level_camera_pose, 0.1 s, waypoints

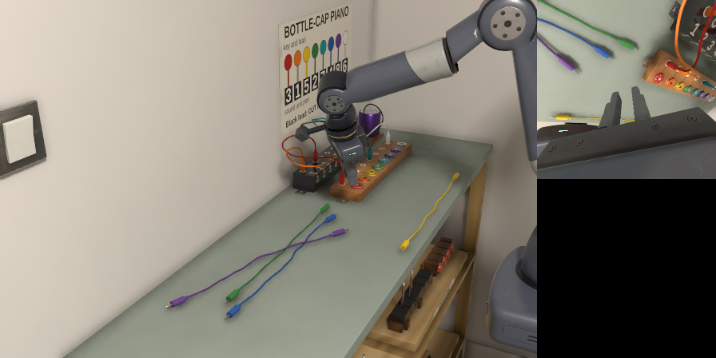R 168 544 1270, 20 93 30, -23 -25 94, 20. Base. Camera 1467, -1 40 92, 100 2 0
R542636568520593530477475594020 B500500500

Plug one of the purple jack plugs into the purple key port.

R536638558535587535461479590020 B501499500
